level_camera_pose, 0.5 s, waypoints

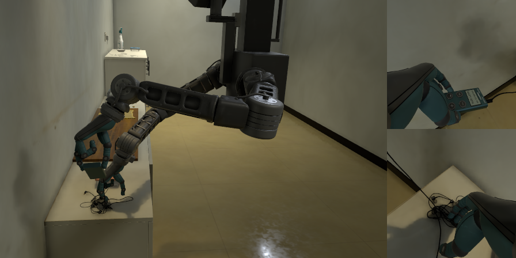R -296 673 1320, 20 98 5, -94 21 -26, 53, tips 15 13 124, 24 81 125, 5 82 126, -10 40 66. L -252 367 888, 9 98 -15, 98 -7 19, 24, tips 13 -21 124, 17 -75 126, 6 -45 63, -10 -43 55. Base. Camera 715, 1 28 96, 100 -4 0
R426668580520598505406521474053t500500500i500500500m500500500r500500500 L437592472509598485598493519024t500500500i500500500m500500500r500500500 B500500500

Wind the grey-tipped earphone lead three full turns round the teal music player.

R426668580521598505406521474052i500499500m500499499 L437592473509599486598493519010t505474493i501527492r500501501
